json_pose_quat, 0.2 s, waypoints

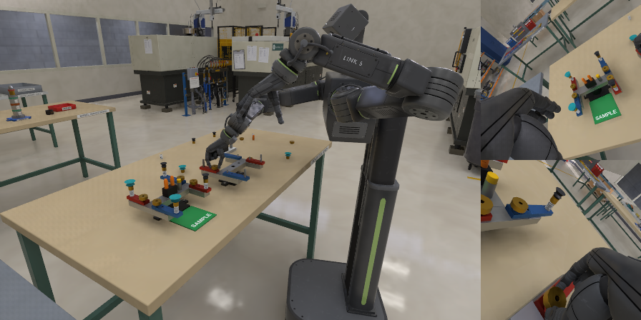R 535 169 85, 0 0 -100, 100 0 0, 10, tips 11 24 104, 13 57 105, 6 37 53, -9 36 47, -18 35 42. L 317 472 349, 0 0 -100, -100 0 0, 81, tips 13 10 103, 18 -89 104, 3 -89 105, -11 -90 102, -24 -88 86. Base. Camera 220 1203 521, 19 -91 -36, -98 -20 0
{"right": {"position": [0.535, 0.169, 0.085], "rotation": [0.001, -0.707, -0.707, 0.001], "gripper": 0.010, "thumb": [0.011, 0.024, 0.104], "index": [0.013, 0.057, 0.105], "middle": [0.006, 0.037, 0.053], "ring": [-0.009, 0.036, 0.047], "little": [-0.018, 0.035, 0.042]}, "left": {"position": [0.317, 0.472, 0.349], "rotation": [0.002, 0.707, -0.707, 0.000], "gripper": 0.081, "thumb": [0.013, 0.010, 0.103], "index": [0.018, -0.089, 0.104], "middle": [0.003, -0.089, 0.105], "ring": [-0.011, -0.090, 0.102], "little": [-0.024, -0.088, 0.086]}, "base": [0.000, 0.000, 0.000]}

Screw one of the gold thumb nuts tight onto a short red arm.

{"right": {"position": [0.536, 0.168, 0.085], "rotation": [0.000, -0.740, -0.673, 0.001], "gripper": 0.000, "thumb": [0.020, 0.062, 0.082], "index": [0.021, 0.018, 0.082]}, "base": [0.000, 0.000, -0.001]}
